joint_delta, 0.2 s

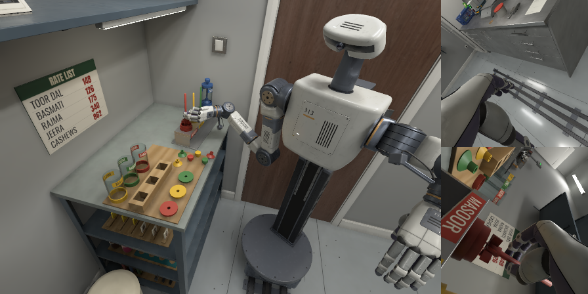R joints -7 -7 91 125 89 -67 -147, 236 -604 1030, 53 -85 2, 84 53 8, 5, tips 14 34 124, 24 53 125, 6 55 125, -10 43 56, -22 42 51. L joints 116 88 -92 140 -100 82 -127, 400 310 1142, 0 0 -100, -100 0 0, 96, tips 15 12 123, 21 -106 124, 4 -106 125, -13 -107 122, -28 -104 102. Torso joints 736. Base. Camera 850 184 1589, -60 -52 -61, -70 72 7

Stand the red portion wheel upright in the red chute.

R494502496504488499504495t503510497i498494498m500496498r500500500l501499501 B500500500
